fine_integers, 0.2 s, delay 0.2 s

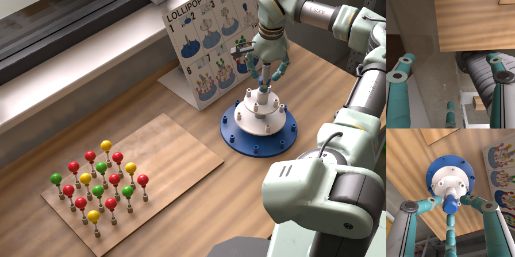R 228 -675 950, 0 -1 -100, 15 -99 1, 41, tips 0 -28 147, 25 15 147, -25 14 146. L 414 180 1103, 0 0 -100, 0 -100 0, 142, tips 0 82 147, 71 -41 147, -71 -41 147. Base. Camera 87 348 1887, 21 -64 -74, -95 -31 0
22792,-67504,95044,31278,2287,-27,4144,0,-2842,14661,2485,1473,14682,-2499,1444,14635,41444,18009,110285,-31405,-11,31,14210,0,8201,14657,7110,-4104,14653,-7109,-4104,14653,0,0,0

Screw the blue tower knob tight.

22756,-67524,94876,30560,7102,-44,1403,0,-1906,14478,1468,835,14398,-1661,929,14427,41446,18031,110285,-31417,-7,32,14210,0,8202,14656,7110,-4105,14653,-7109,-4104,14653,3,2,-1
